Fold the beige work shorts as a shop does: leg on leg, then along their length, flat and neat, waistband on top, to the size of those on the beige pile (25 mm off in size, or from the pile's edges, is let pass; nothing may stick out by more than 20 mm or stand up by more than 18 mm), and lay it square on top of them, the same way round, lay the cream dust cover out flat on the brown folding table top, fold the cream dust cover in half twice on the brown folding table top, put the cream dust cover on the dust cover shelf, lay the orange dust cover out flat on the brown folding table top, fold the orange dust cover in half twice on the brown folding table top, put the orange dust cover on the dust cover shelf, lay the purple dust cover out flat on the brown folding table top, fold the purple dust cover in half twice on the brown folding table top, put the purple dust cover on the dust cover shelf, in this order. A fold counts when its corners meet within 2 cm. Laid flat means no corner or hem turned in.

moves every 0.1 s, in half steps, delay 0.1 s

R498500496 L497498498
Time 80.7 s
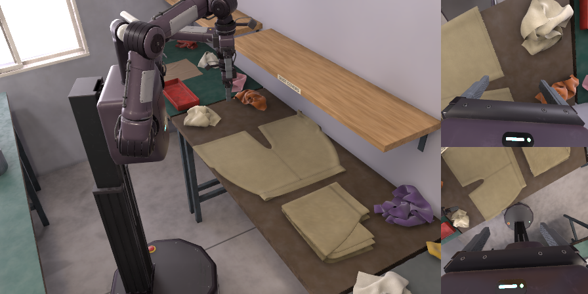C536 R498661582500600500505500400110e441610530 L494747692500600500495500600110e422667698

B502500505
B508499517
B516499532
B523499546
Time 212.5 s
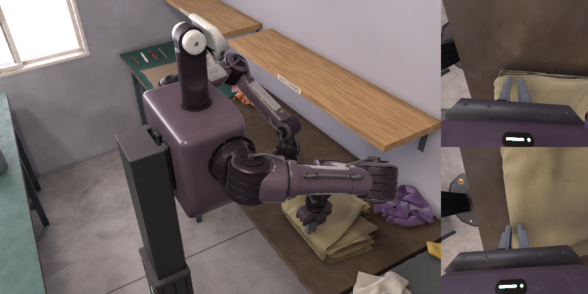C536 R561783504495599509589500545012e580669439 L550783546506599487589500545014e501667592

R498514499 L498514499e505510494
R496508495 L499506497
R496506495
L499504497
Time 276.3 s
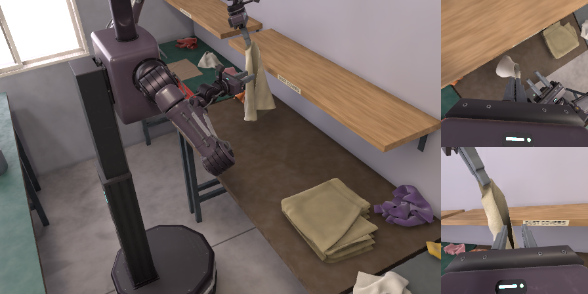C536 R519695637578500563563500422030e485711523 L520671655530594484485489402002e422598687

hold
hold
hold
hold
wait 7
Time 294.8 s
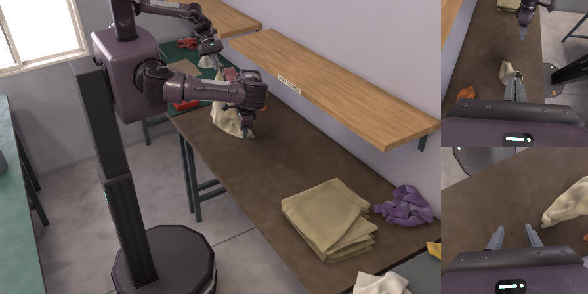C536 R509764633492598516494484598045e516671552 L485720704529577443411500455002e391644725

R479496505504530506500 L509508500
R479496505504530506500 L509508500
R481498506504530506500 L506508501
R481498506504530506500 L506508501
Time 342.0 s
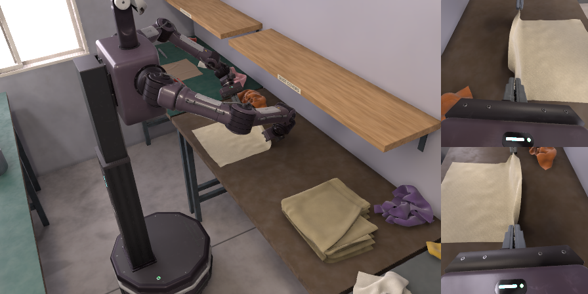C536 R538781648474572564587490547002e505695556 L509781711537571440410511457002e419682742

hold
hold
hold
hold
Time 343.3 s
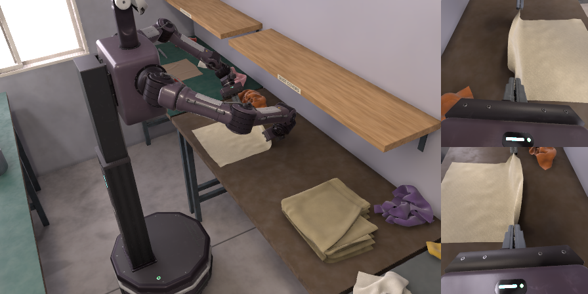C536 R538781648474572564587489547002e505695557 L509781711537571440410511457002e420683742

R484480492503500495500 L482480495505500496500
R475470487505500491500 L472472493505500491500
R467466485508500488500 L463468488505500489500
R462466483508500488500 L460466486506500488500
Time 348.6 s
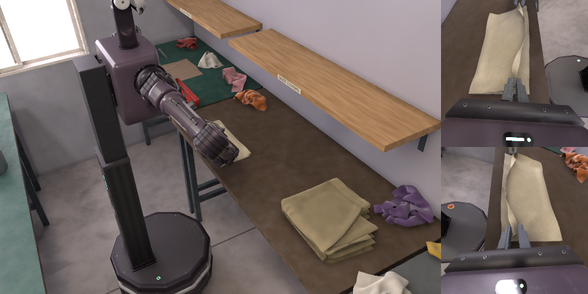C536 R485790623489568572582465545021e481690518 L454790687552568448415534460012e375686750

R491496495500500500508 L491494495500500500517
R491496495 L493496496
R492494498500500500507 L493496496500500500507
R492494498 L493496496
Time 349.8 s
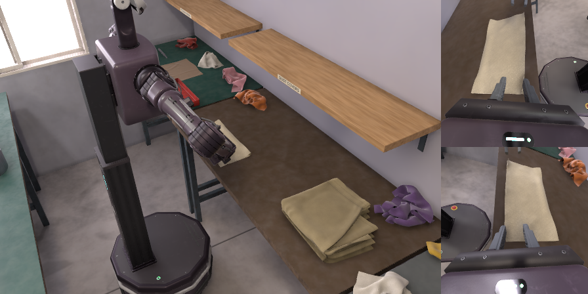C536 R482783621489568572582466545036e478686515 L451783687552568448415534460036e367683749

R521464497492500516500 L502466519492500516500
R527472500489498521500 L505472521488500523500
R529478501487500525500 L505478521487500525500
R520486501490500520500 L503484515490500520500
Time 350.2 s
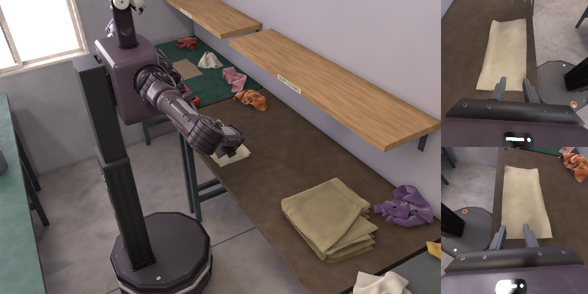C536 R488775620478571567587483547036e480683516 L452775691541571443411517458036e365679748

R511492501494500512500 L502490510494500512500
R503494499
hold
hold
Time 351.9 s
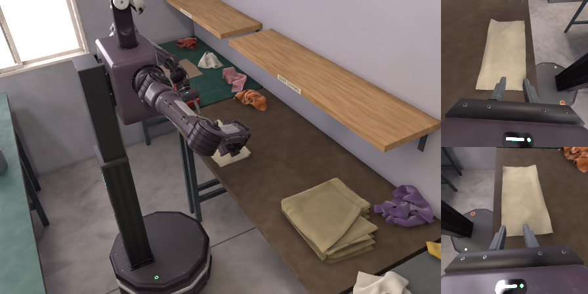C536 R488775617478572566590489542036e469684514 L454774691533572439408511463036e373679754

B491527438
B490529432
B490530429
B490530429
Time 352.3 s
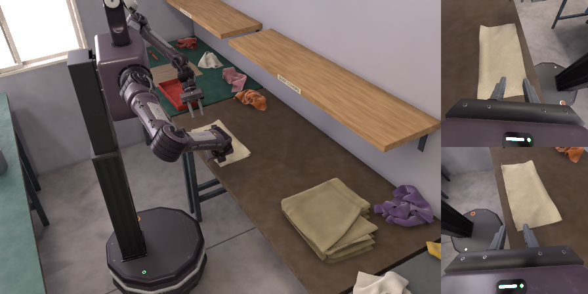C536 R477775608491572569597489524036e437684510 L458774688521572433402511481036e392679765

B490529433
R498498500 B491526440
B492521449
B494516460
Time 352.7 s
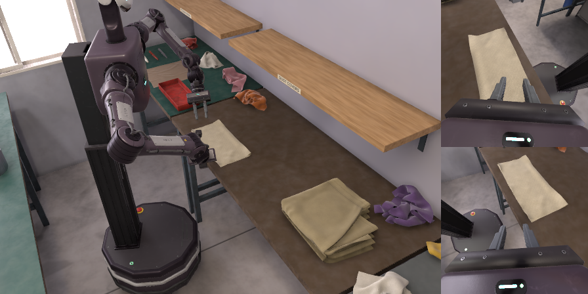C536 R464775602505572569599489504036e408684513 L462774684507572430401511501036e412679772

B496511473
B498505488
hold
hold
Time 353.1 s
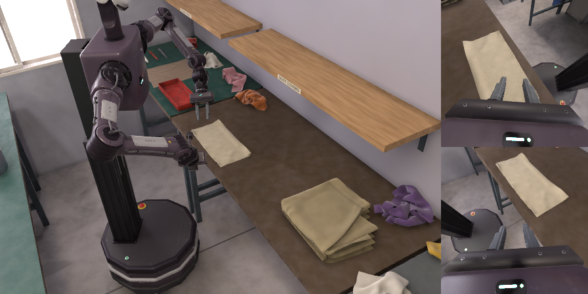C536 R460775600510572569599489497036e400684515 L463775682502572430401511508036e417679773

hold
hold
hold
R500498502498502500500 L504498498502496506500
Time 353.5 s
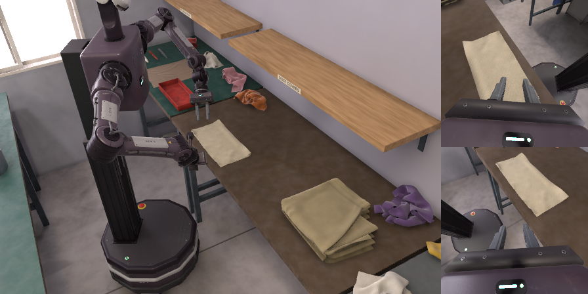C536 R460775600510572569599489497036e400684515 L463774681503572430401511508036e417679773

R504498504496504500500 L510498491505490512500
R508500506496508502500 L519498487507484516500
R510500507494510502500 L523498485509480522500
R512498507494510502500 L523498481511478523500
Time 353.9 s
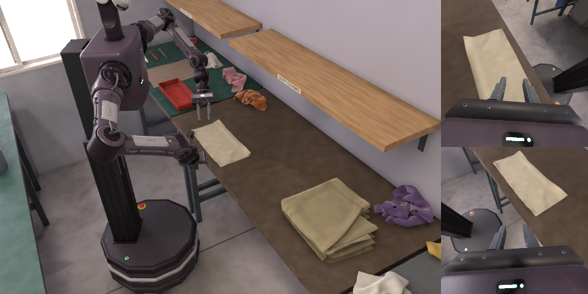C536 R461775601512574566599490493036e401685515 L466774679501575433400501499036e422680771

R512498507494512504500 L525498481511478523500
R510500507492512504500 L525500483511478523500
R508500508492512502500 L525498483509478524500
R509498510494512502500 L525498481509476522500
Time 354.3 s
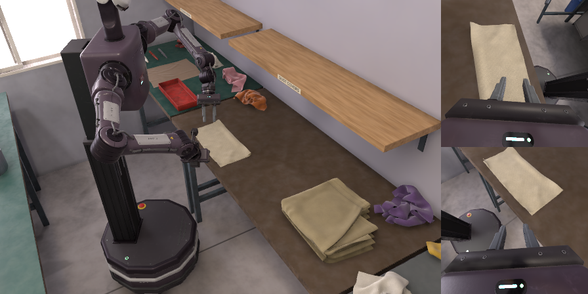C536 R464775602515578561599492485036e403686516 L472774675498580440403483481036e432681766

R509498510494512504500 L525496481511476521500
R510500509492512504500 L523498481511476521500
R512500509492512504500 L525498481511476521500
R512500509494512504500 L525500479511476521500
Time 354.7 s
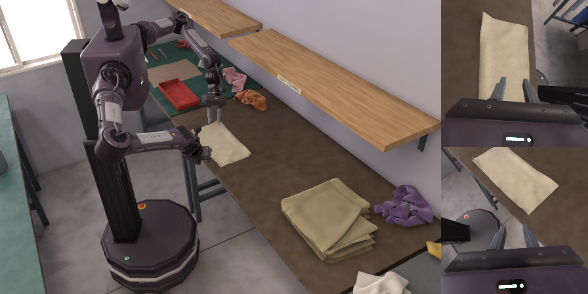C536 R467775604518581555597494476036e407688517 L478774671494584446413469462036e441682761

R512500509494514504500 L525500479511474519500
R511502509492514504500 L525500479511474517500
R511500509492514504500 L525498477511474517500
R513500511494516506500 L527498475511474517500
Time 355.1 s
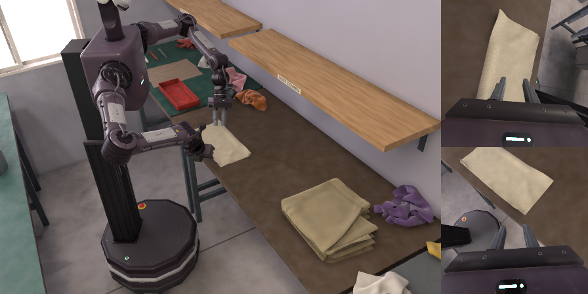C536 R470775606521585549594496466036e411690518 L484774666491587451428461443036e449683753

R513500511494516506500 L527500475513472517500e540498456
R512502509492516506500 L527498475513472515500
R513502511492516506500 L527496473511472513500
R513500513492516506500 L525496473511470511500
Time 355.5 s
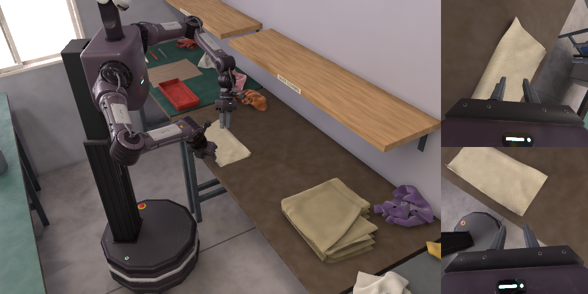C536 R473776608522588543590499456036e415692520 L490774661490590457445459428036e455683746

R513500513492518506500 L525498471512470509500
R513502511492518506500 L525500471512470509500
R513504511494518508500 L526500469510470507500
R513504511494518508500 L527504471512470507500
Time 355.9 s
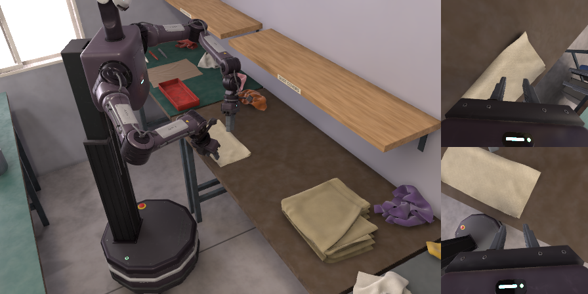C536 R477776611522591534582501443036e424696526 L497774653491593463470462412036e462685735

R511506511492518506500 L523506471514470507500
R511508511494518506500 L523508471514470505500
R509510512494518508500 L521510473516470505500
R509510512494518508500 L519514475516470505500
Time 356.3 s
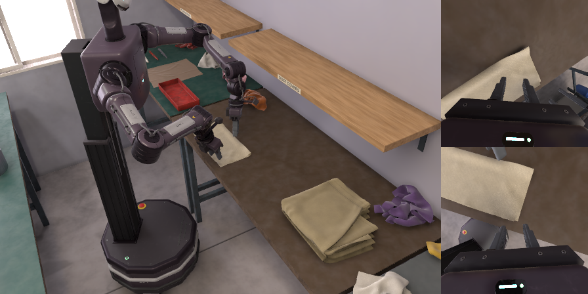C536 R480778614521594527573503432036e431699531 L502776647494596472493471404036e467686723

R509512512494518506500e533506528 L519516475516472505500
R509514512494518506500 L517518475518472505500
R509514512496518508500 L517518475518472505500
R507514512496518508500 L517520475518472505500
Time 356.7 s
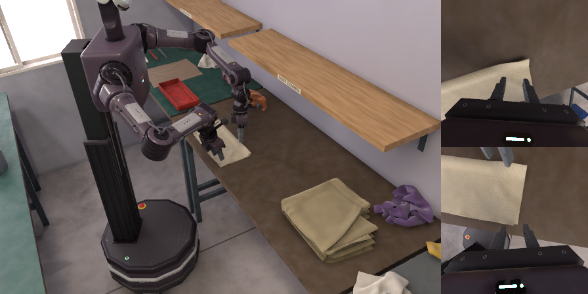C536 R482781616519596521563504422036e437701537 L507780641494598484516485402036e470688707

R507514512494518506500 L515520475520472503500
R507514512494518506500 L515520475520472501500
R507512510496518506505 L515518477518474501505
R504508508498514504500 L509512484514480501500
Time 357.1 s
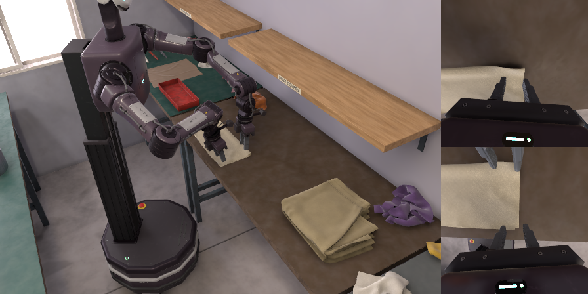C536 R484785618516598515551505414036e441704543 L511785635493600497537500407036e468690685

R502506506498508504500 L504504492508488500500
L500500498504494500500
R498498504500500500505 L498498504502498500497
R498498502500500498497 L496498504
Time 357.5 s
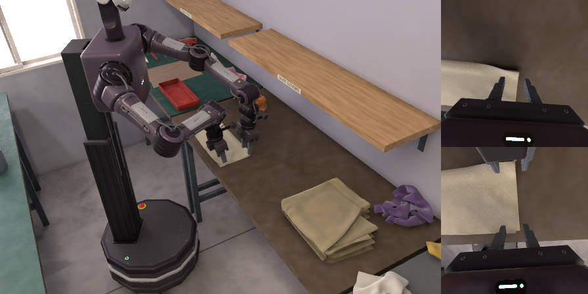C536 R485786619514598513546505411041e443704545 L513787632492600502545505411041e465691675

hold
hold
hold
hold
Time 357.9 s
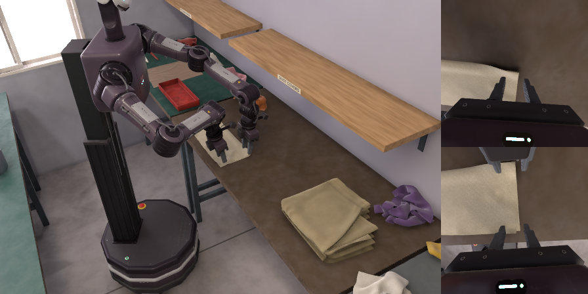C536 R485786619515598513546505411038e442705544 L513787632493600503545506411038e464691675

hold
hold
hold
R496496502
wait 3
R500504502 L494502504e498496494
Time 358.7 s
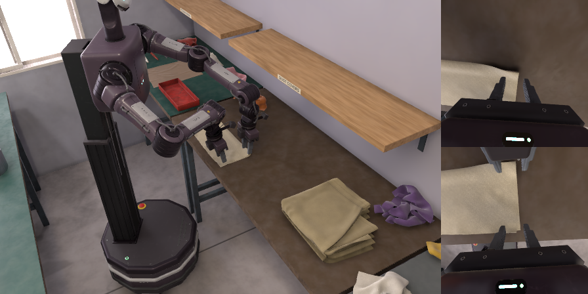C536 R485786619515598513546505411038e442704544 L513787632493600503545506411038e464691675

R498510502 L492508504
R496518502 L492514504
R498522502 L492520504
R500522504500500500500 L494522504
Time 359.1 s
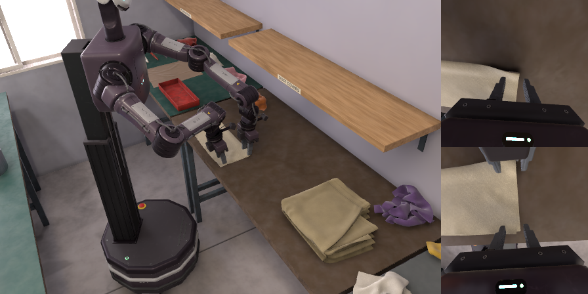C536 R484789619515598513546505411038e442706545 L512790633493600503545506411038e464692674

R500522502 L492520504
R498516502 L492514506
R498510502 L492508506
hold
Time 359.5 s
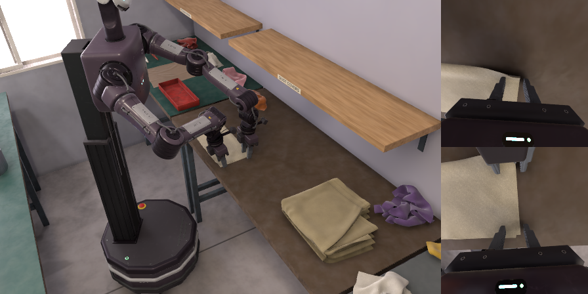C536 R485794619515598513546505411038e442708546 L512794633493600503545506411038e462694672

L494500504
hold
R498500502500500500494 L494500504500500500495
hold
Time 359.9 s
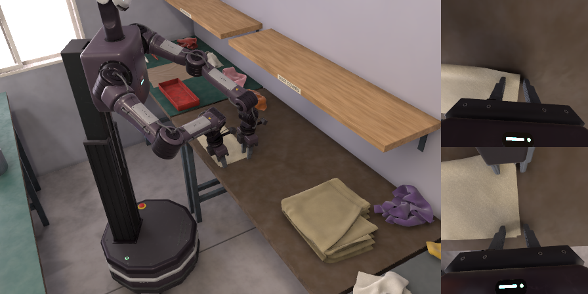C536 R485794619515598513546505411038e442708546 L512794633493600503545506411038e462695672

hold
L494500504500500500505
hold
hold
R498500502500500500495 L492500506500500500494
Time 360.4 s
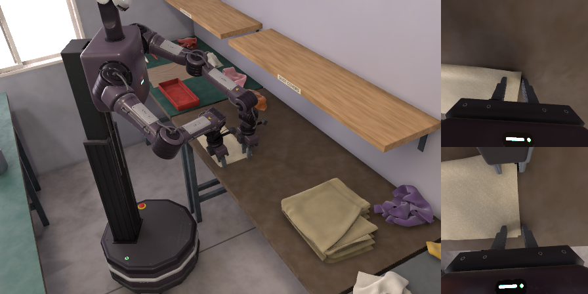C536 R485794619515598513546505411032e442708546 L512794633493600502545505411033e462695672

R496500504 L490500509
R496500506500500500492 L491500510500500500489
R494502508 L489500513
R494502508500500500495 L489502513500500502484
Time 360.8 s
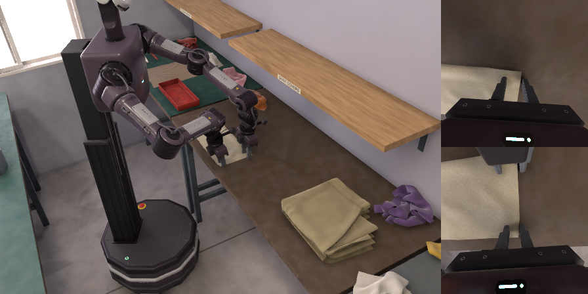C536 R485794620515598513546505411020e442708546 L512794633493600502545505411033e464694675

R495502510 L491500512
R494502508500500500493 L491502513500500500491
R494502508 L493502512
R494502508498500500494 L493502514502498500497
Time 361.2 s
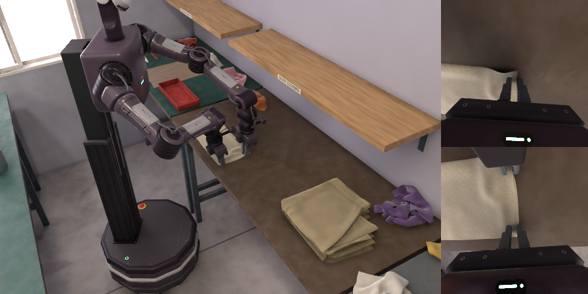C536 R484794621515598513546505411012e442708547 L511794634493600502545504411010e465694679

R492502508 L493502514
R492504508500500502495 L493504514
R492504508500500502495 L493504514
R492504508500500500495
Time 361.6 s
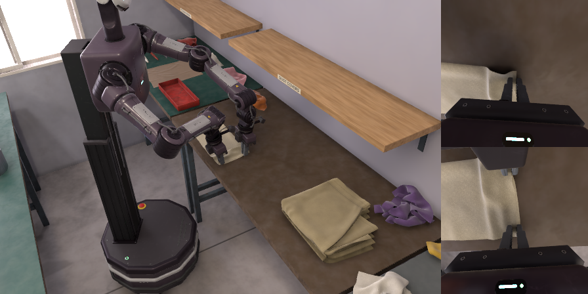C536 R484794622515598513546505411009e443709548 L510794635493600502545505411008e466693681

hold
hold
hold
R492502502498498502500 L495502514500500500500
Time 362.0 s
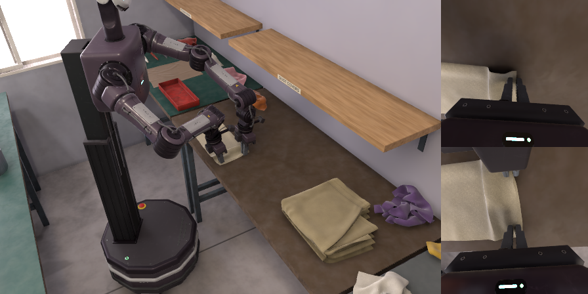C536 R484793623516598514546505411006e443709548 L510794636493600502545505411008e466693681

R488496509496498500500 L491494520498500500500
R485486519492500498500 L487484527494500498500e517482557
R481474529490500497500 L486474535492500496500e516478577
R482466535492500496500e530486535 L484466535492500494495
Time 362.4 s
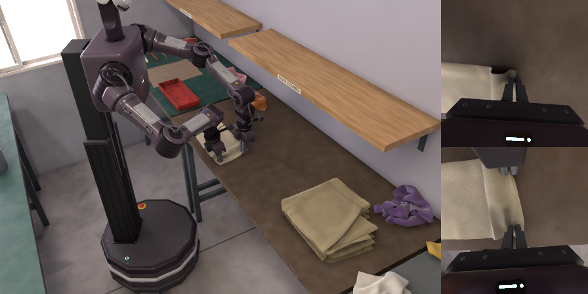C536 R482791626517598510546501411002e445709552 L508792640494600499545502411004e469690695

R484464533492500496500e538474536 L484462531492500496500
R486464531492500496500e540468540 L483462529492500496500
R484464531494500496500e538464542 L483464529494500496500
R484464531494500496500e536462544 L482464531494500498500
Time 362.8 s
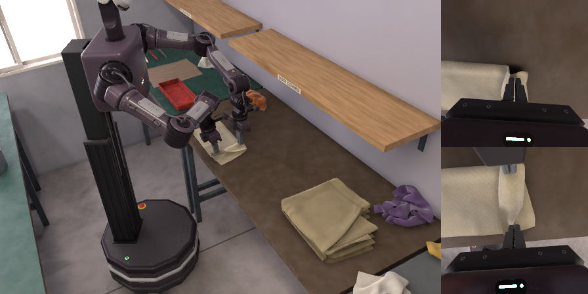C536 R478783633520598505546495411002e453702560 L505784647498600493545495411000e470686711

R484466531492500498500e535464548 L482466533494500498500
R485472527494500498500e526468545 L483472529494500498500
R489482521496500498500e518476531 L487482521496500498500
R493490510e511482517 L493490510
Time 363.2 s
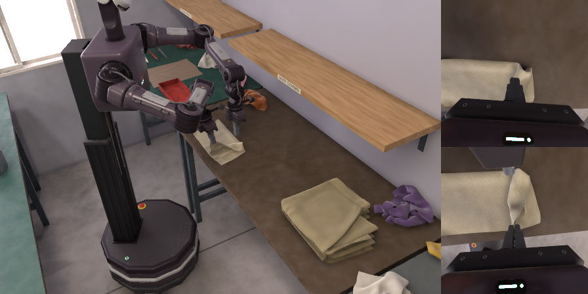C536 R475777639522598500546490412002e459695569 L502777653500599489545490411000e467683722

hold
hold
hold
hold
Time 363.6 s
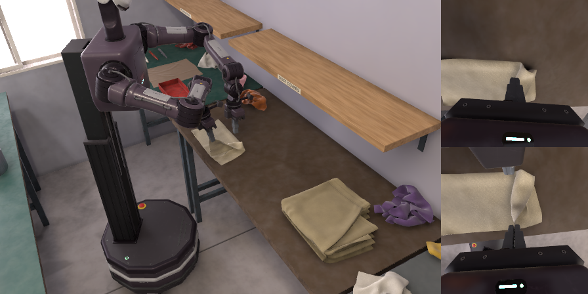C536 R475776640522598500546489412002e460694569 L501777654500599488545490411000e467683723

L498498500
hold
hold
L498498500
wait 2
R502504494 L500506492506500504500
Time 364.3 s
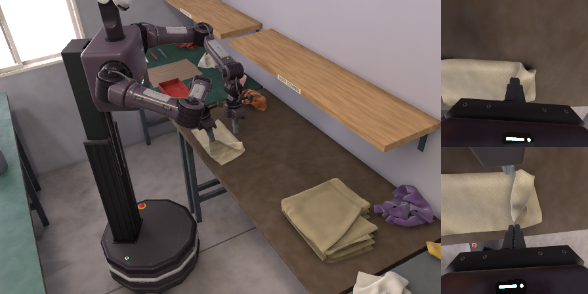C536 R475776640522598500546489412002e460694569 L501776654500599488545490411000e467683723

R505510486502500500500e497492486 L503514484512500505500
R509520476504500502500e497484474 L507520474516500509500e518498415
R512524469506500504500e490492462 L508526470518500509500e515496399
R514526467508500504500e482504453 L510526465512500505500e505506412
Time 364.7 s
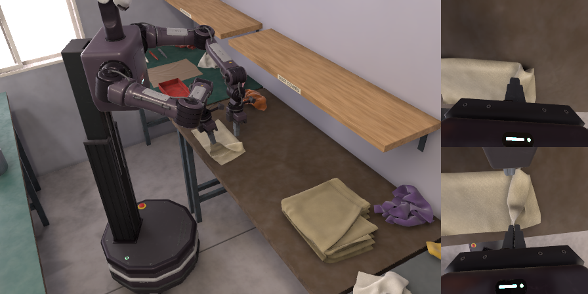C536 R477780637521598501546491412002e459692564 L503780650494600498545501411000e471683706

R514528465510500503500 L508528466e499516434
R516528467512500505500e469518446 L505530472500500498500
R515526471512500505500e470518454 L503528474496500496500
R511518479508500504500 L503520482494500496500
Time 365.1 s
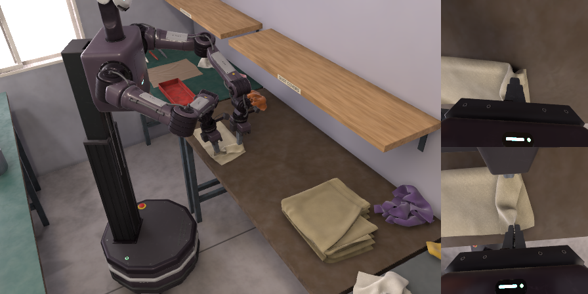C536 R481786629517598509546501411002e453695553 L505787643493600501545504411000e470686696

R505510488506500504500 L499512490494500496500
R502506494 L500508498
R500502498 L500510500
R500502498 L498514500
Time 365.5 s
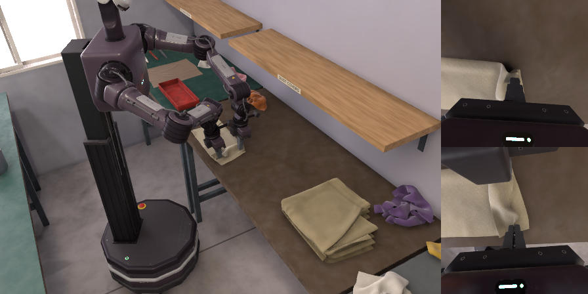C536 R482789626514598513546505411002e451696550 L506790640495600498545500411000e470688696

R500504498 L498518500
R500504498 L498514500
L500508500
R498500500 L500502498
